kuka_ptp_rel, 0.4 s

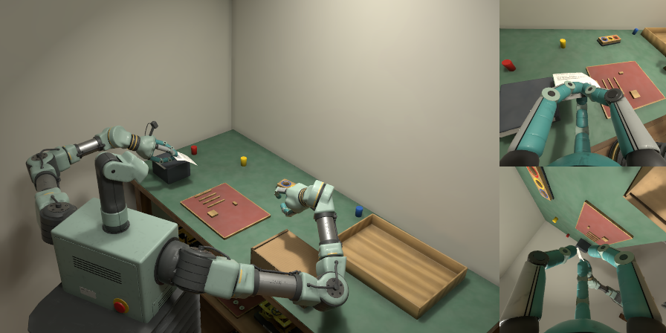R joints 53 57 -26 105 -111 84 38, 557 -259 984, 50 65 -57, -84 52 -15, 22, tips 0 -19 146, 16 9 146, -16 9 146. L joints 82 55 -78 82 -75 43 -97, 682 244 960, 60 -66 -45, -37 -73 58, 0, tips 0 4 146, 7 -3 146, -6 -5 147. Torso joints 253. Base. Camera -836 -751 2016, 78 35 -52, 42 -91 2

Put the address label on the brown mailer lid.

R: GRIP(22.2)
L: PTP_REL {A1 5.38, A2 -5.53, A3 -8.45, A4 11.82, A5 -23.72, A6 -8.83, A7 35.51}
L: GRIP(26.1)
